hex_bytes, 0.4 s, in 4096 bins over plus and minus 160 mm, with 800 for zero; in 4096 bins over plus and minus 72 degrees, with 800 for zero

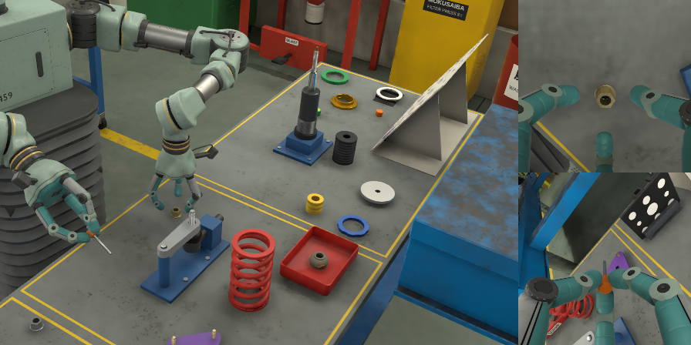R -236 751 866, 72 44 -53, -48 88 7, 8, tips 0 -11 146, 10 7 146, -11 6 146. L -125 954 1219, 0 100 0, 84 0 -54, 55, tips 0 36 147, 31 -18 147, -31 -18 146. Base. Camera 995, 4 57 82, 100 -7 0

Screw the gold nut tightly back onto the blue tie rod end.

800800800800800800FFF8008008008008008008008008007F980D91B8028007E3B1B80079A7FF7AD82B80183F8247FF800800800
